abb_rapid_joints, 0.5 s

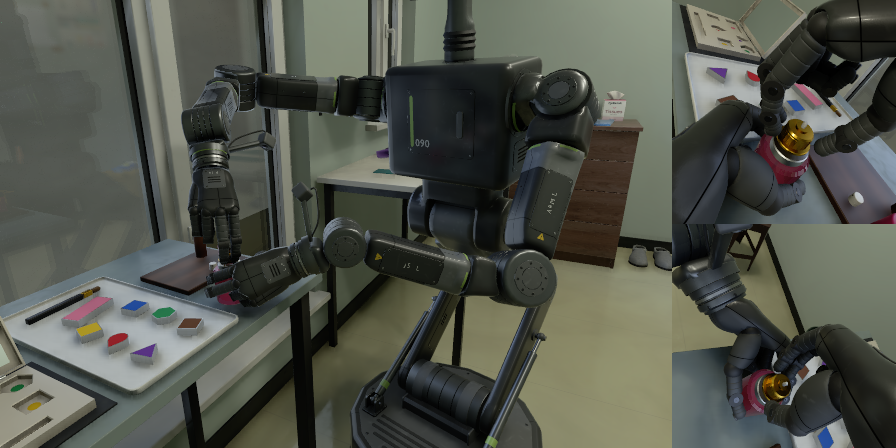R joints 105 41 -107 92 105 -43 -17, 552 -122 90, 3 -2 -100, 49 87 0, 32, tips 15 23 124, 24 70 125, 6 70 125, -10 40 66, -22 39 59. L joints 37 5 -43 89 22 -40 75, 555 -135 33, 9 -88 -46, -99 -10 0, 36, tips 16 -20 124, 24 -68 125, 7 -73 125, -11 -43 56, -22 -42 51. Torso joints 230. Base. Camera 932 493 369, -69 -65 -32, -68 73 -2
T_ROB_R: MoveAbsJ [105.1,41.3,-106.9,91.6,104.9,-43.1,-17.2], vmax, fine, tool0;
T_ROB_R: g_MoveTo 32.1;
T_ROB_R: Set_thumb [15.2,23.1,124.2];
T_ROB_R: Set_index [23.9,70.2,125.3];
T_ROB_R: Set_middle [6.1,70.3,125.1];
T_ROB_R: Set_ring [-9.6,39.9,65.8];
T_ROB_R: Set_little [-21.6,39.4,59.3];
T_ROB_L: MoveAbsJ [36.6,4.9,-42.9,89.3,22.5,-39.6,75.3], vmax, fine, tool0;
T_ROB_L: g_MoveTo 36.1;
T_ROB_L: Set_thumb [15.7,-19.5,124.0];
T_ROB_L: Set_index [23.9,-68.2,124.7];
T_ROB_L: Set_middle [6.7,-73.0,125.4];
T_ROB_L: Set_ring [-10.5,-42.8,55.8];
T_ROB_L: Set_little [-22.0,-41.8,50.8];
Set_torso [229.6];
Set_base [0.0,0.0,0.0];

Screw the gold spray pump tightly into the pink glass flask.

T_ROB_R: MoveAbsJ [94.2,26.2,-90.5,58.2,125.8,-85.0,-86.6], vmax, fine, tool0;
T_ROB_R: Set_thumb [15.1,23.3,124.2];
T_ROB_R: Set_index [23.9,70.0,125.2];
T_ROB_R: Set_middle [6.1,70.4,125.1];
T_ROB_R: Set_ring [-9.7,40.0,65.3];
T_ROB_R: Set_little [-21.2,39.5,58.7];
T_ROB_L: MoveAbsJ [36.6,4.9,-42.9,89.4,22.6,-39.5,75.3], vmax, fine, tool0;
T_ROB_L: g_MoveTo 21.1;
T_ROB_L: Set_thumb [16.0,-42.7,118.4];
T_ROB_L: Set_index [22.9,-60.4,123.2];
T_ROB_L: Set_middle [6.0,-58.9,121.2];
T_ROB_L: Set_ring [-10.3,-42.7,55.6];
T_ROB_L: Set_little [-21.5,-41.6,51.1];
Set_base [0.0,-0.1,0.0];
